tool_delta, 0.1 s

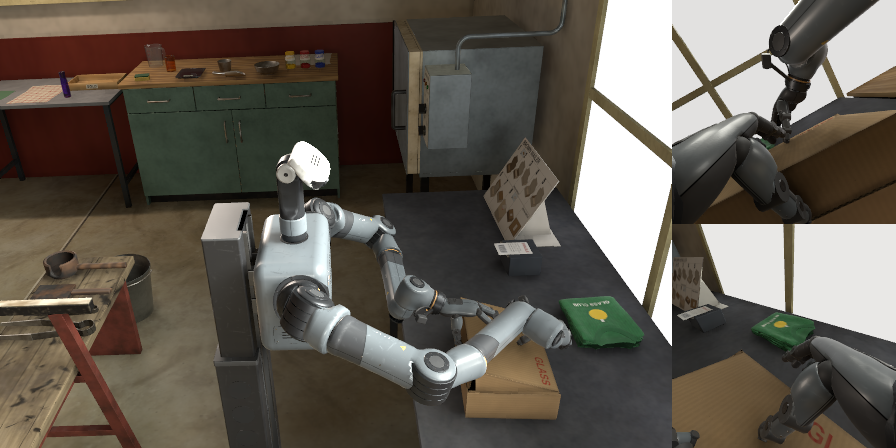R 497 1092 1305, -24 80 54, 94 7 33, 94, tips 18 -5 123, 29 104 124, 6 107 125, -18 107 121. L 339 1079 1300, 45 87 -20, -89 46 0, 96, tips 17 11 122, 29 -105 124, 6 -107 124, -18 -107 121. Base. Camera 1210, -2 48 87, 100 4 0

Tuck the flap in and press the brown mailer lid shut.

R499500502500500500502t500497499i500502500m500500500r500500500 L501507494499499500500t501497501i500498499m500500500r500500500 B500500500
